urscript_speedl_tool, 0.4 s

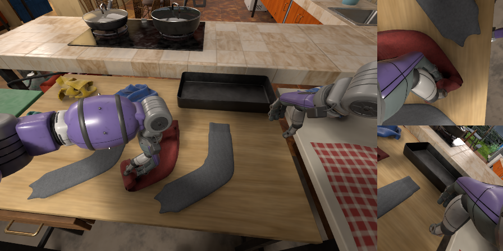R 260 353 312, 0 100 0, -19 0 98, 50, tips 15 15 124, 21 79 125, 4 80 125, -13 80 122. L -175 473 223, -78 51 -37, -46 -86 -22, 8, tips 15 -35 124, 21 -58 125, 4 -58 125, -13 -59 121. Base. Head 0 49. Camera 1305, 0 75 66, 100 0 0

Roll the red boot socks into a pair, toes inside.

speedl(in_tool([0.000, 0.000, 0.000, 0.00, 0.00, 0.00]), a=5) # right
rq_move(123) # right
set_thumb([0.000, 0.000, 0.000]) # right
set_index([0.000, 0.000, 0.000]) # right
set_middle([0.000, 0.000, 0.000]) # right
set_ring([0.000, 0.000, 0.000]) # right
speedl(in_tool([0.000, 0.004, -0.004, 0.00, 0.00, 0.00]), a=5) # left
rq_move(201) # left
set_thumb([-0.001, 0.013, 0.000]) # left
set_index([0.000, -0.014, 0.000]) # left
set_middle([0.001, -0.022, 0.000]) # left
set_ring([0.000, -0.015, 0.000]) # left
set_base([0.000, 0.000, 0.000])
set_head([0.00, 0.00])
